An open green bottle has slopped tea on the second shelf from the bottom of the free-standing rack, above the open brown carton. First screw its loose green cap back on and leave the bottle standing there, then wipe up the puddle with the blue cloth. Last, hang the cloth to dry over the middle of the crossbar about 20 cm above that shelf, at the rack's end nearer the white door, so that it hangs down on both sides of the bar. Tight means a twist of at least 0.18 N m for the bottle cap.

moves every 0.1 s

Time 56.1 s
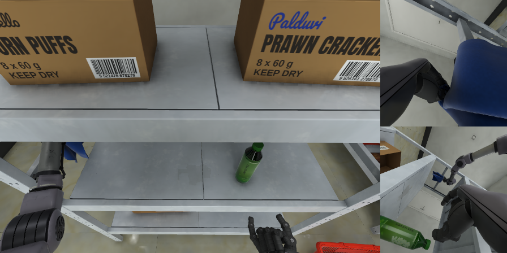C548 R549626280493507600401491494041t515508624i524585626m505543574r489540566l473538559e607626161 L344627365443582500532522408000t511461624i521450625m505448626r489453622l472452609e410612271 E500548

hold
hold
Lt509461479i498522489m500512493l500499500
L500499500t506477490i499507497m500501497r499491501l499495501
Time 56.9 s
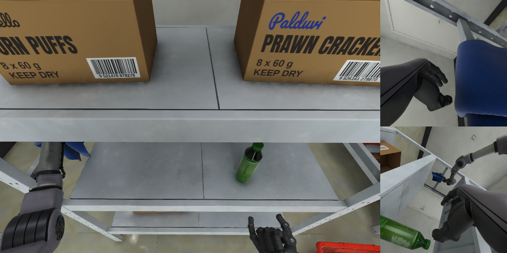C548 R549626280493507600401491494041t515508624i524585626m505543574r489540566l473538559e607626161 L344627365443582500532522408038t515480624i523427626m505428625r487428622l467429610e410612271 E500548

Lt500505500i501495499l499495499
hold
Li500501500r500499500
L500498500
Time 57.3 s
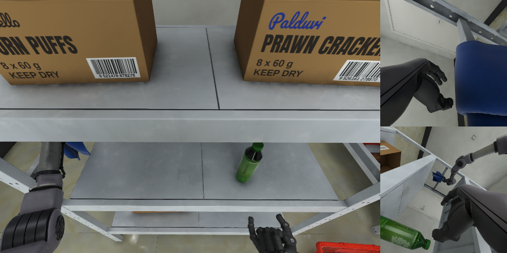C548 R549626280493507600401491494041t515508624i524585626m505543574r489540566l473538559e607626161 L344627365443582500532522408043t515482624i523425625m505425625r487425622l466424610e410612271 E500548

L501491500502499503500
L502481500504498508500
L504473499506497512500
L505466499507496514500
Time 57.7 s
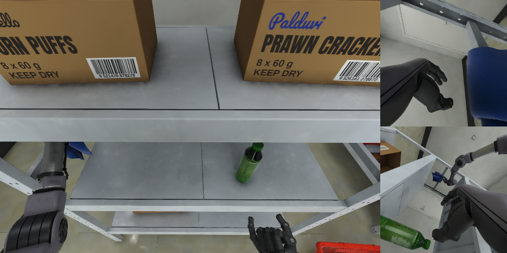C548 R549626280493507600401491494041t515508624i524585626m505543574r489540566l473538559e607626161 L345617365433574504532533411042t515482624i523425625m505425625r487425622l466424610e411614270 E500548

L508464500507495515500
L515464500507495516500
L533473500506496514500
L551485500505496510500
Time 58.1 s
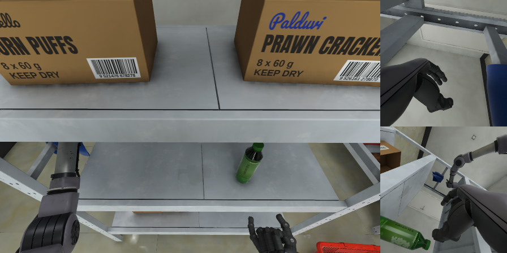C548 R549626280493507600401491494041t515508624i524585626m505543574r489540566l473538559e608626161 L355603365419558505529548417042t515482624i523425625m505425625r487425622l466424610e417618270 E500548

L564494500504497507500
L567499501503497506500
L568501500502497505500
L569502500502498504500
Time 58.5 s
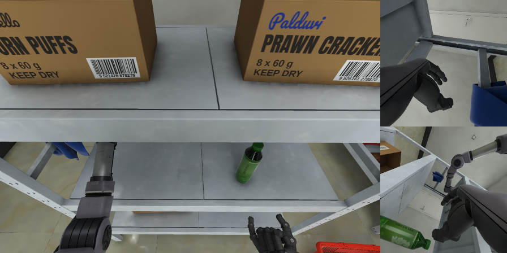C548 R549626280494507600401491494041t515508624i524585626m505543574r489540566l473538559e607626161 L383602364414551505528554421042t515482624i523425625m505425625r487425622l466424610e435624270 E500548

L569501500502498504500
L561504499501499506500
L528515495498509516500
L491527489495520526500
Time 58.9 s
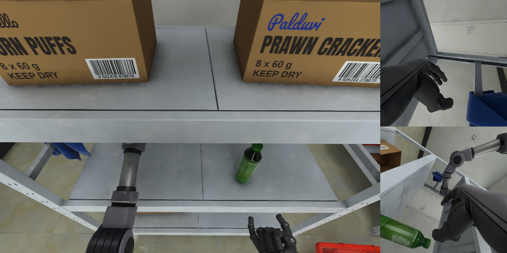C548 R549626280493507600401491494041t515508624i524585626m505543574r489540566l473538559e607626161 L401606363407535512511558419042t515482624i523425625m505424625r487425622l466424609e448629265 E500548

L478533477492526531500
L486533468490528532500
L501534459488530531500
L514533451487532529500
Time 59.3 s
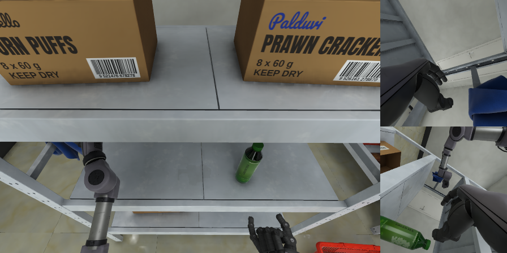C548 R549626280493507599401491494041t515508624i524585626m505543574r489540566l473538559e608626161 L398618350413498550453537420042t515482624i523425625m505424625r487425622l466424609e430650235 E500548

L525529445488533525500
L532524443489531520500
L537519443491529516500
L540514443492528511500
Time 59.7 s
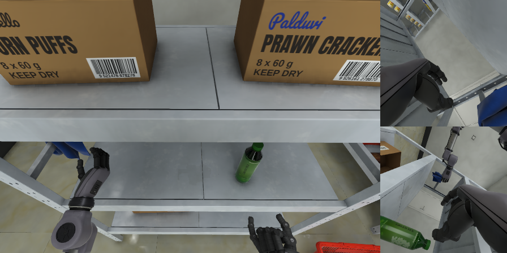C548 R549626280493507599401491494041t515508624i524585626m505543574r489540566l473538559e608626161 L414628326446487583416508446042t515482624i523425625m505424625r487425622l466424609e412653200 E500548

L540509442492527507500
L540505441492527504500
L541501442492526501500
L540498444492524498500
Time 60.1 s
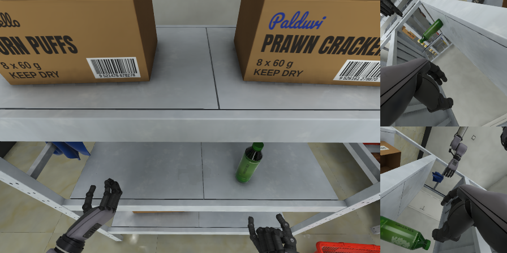C548 R549626280493507599401491494041t515508624i524585626m505543574r489540566l473538559e608626161 L432630302481496598402499481042t515482624i523425625m505424625r487425622l466424609e396641177 E500548

L537494446492522495500
L533491451493519493500
L525491463494514494500
L517493475495510495500
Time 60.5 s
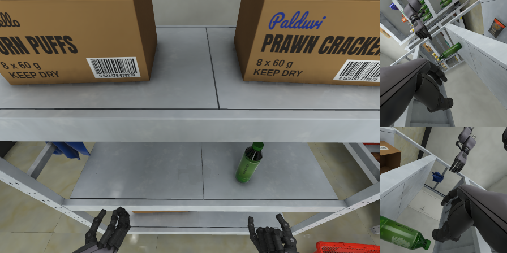C548 R549626280493507599401491494041t515508624i524585626m505543574r489540566l473538559e608626161 L446627283506507600400507505042t515482624i523425625m505424625r487425622l466424609e387628165 E500548

L508496487
hold
hold
hold
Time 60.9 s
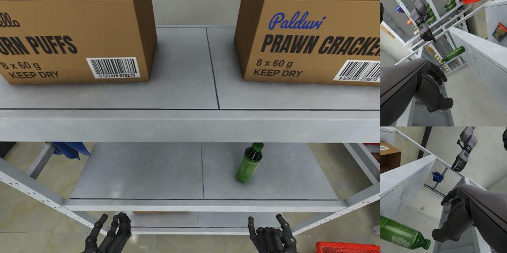C548 R549626280493507600401491494041t515508624i524585626m505543574r489540566l473538559e607626161 L447626281508508599401509508042t515482624i523425625m505424625r487425622l466424609e385625163 E500548

hold
hold
hold
hold
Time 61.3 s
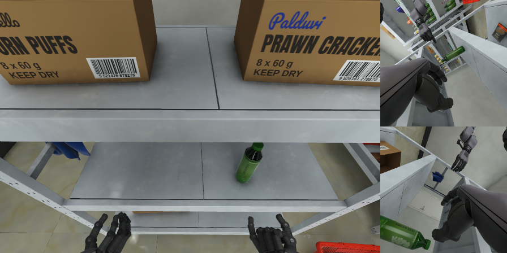C548 R549626280493507600401491494041t515508624i524585626m505543574r489540566l473538559e607626161 L447626281508508599401509508042t515482624i523425625m505424625r487425622l466424609e385625163 E500548

hold
hold
hold
hold
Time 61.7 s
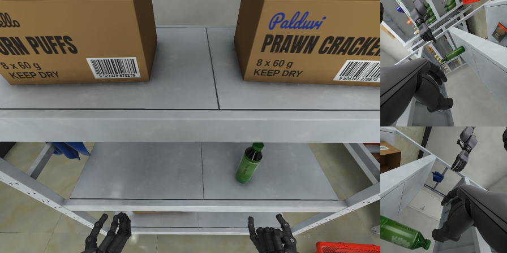C548 R549626280493507600401491494041t515508624i524585626m505543574r489540566l473538559e607626161 L447626281508508599401509508042t515482624i523425625m505424625r487425622l466424609e385625163 E500548

hold
hold
hold
hold
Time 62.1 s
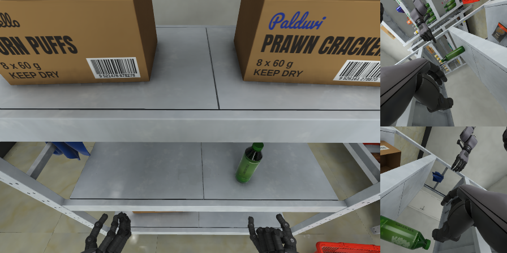C548 R549626280493507600401491494041t515508624i524585626m505543574r489540566l473538559e607626161 L447626281508508599401509508042t515482624i523425625m505424625r487425622l466424609e385625163 E500548

done
